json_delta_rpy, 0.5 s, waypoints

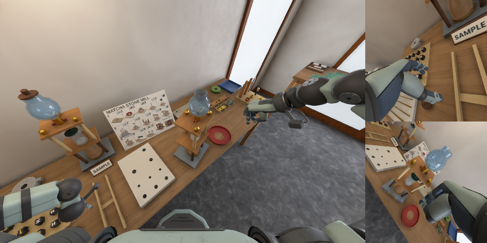R 444 -259 421, 0 0 -100, 62 79 0, 0, tips 17 37 68, 15 39 104, 5 36 63, -9 34 55. L 213 460 108, 0 0 -100, -21 -98 0, 67, tips 13 1 105, 20 -80 105, 5 -79 105, -8 -34 55. Base. Head 0 49. Camera 132 0 781, 66 0 -75, 0 -100 0

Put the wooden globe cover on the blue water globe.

{"right": {"position": {"x": -1.0, "y": 0.5, "z": 0.5}, "thumb": {"thumb_x": 0.0, "thumb_y": 0.1, "thumb_z": 0.1}, "index": {"index_x": -0.2, "index_y": 0.8, "index_z": 1.1}, "middle": {"middle_x": 0.0, "middle_y": 0.0, "middle_z": -0.1}, "ring": {"ring_x": 0.0, "ring_y": -0.4, "ring_z": 0.2}}, "left": {"position": {"x": -62.8, "y": 14.3, "z": -19.5}, "rotation": {"roll": 0.0, "pitch": 0.3, "yaw": 10.9}, "thumb": {"thumb_x": -0.1, "thumb_y": 0.0, "thumb_z": 0.0}, "index": {"index_x": 0.0, "index_y": -0.2, "index_z": 0.0}, "middle": {"middle_x": 0.0, "middle_y": -0.2, "middle_z": 0.0}, "ring": {"ring_x": 0.0, "ring_y": 0.0, "ring_z": 0.1}}, "base": {"forward": 0.0, "left": -0.2, "turn_left": 0.0}}
